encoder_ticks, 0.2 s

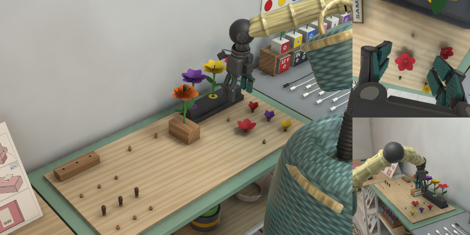R joints 150 51 27 117 -63 -68 44, 635 -348 155, 0 -1 -100, -6 -100 0, 79. Torso joints 547. Base. Camera -335 905 1126, 59 -58 -57, -70 -72 0
3752,2626,2351,3375,1328,1276,2550,79,547,0,0,2048

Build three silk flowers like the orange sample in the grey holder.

3756,2644,2323,3433,1289,1308,2592,79,546,0,0,2048
